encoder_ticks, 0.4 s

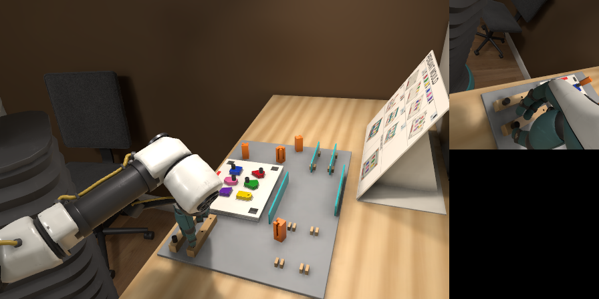R joints -2 47 108 82 -85 -66, 351 -323 59, 0 1 -100, 17 99 1, 19, tips 15 30 125, 24 64 125, 6 64 125, -10 40 66, -21 39 59. Torso joints 440. Base. Camera 222 -856 559, 35 80 -49, 89 -45 -10
2024,2587,3274,2984,1086,1302,19,15,30,125,24,64,125,6,64,125,-10,40,66,-21,39,59,440,0,0,2048

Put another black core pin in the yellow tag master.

2029,2556,3249,2957,1077,1279,19,15,29,124,24,64,125,6,64,125,-10,40,66,-21,39,59,440,0,0,2048
